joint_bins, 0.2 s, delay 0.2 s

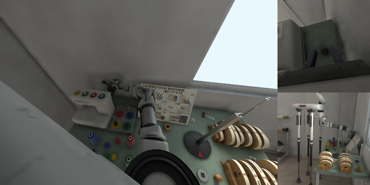R joints -22 80 -105 54 -61 43 -47, 622 618 809, -20 58 -79, 95 32 -1, 46. Torso joints 686. Base. Head 29 46. Camera 241 39 1479, 61 33 -72, 48 -88 0

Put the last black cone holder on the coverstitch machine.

126 123 129 122 128 127 123 106 128 128 128 128 128 128
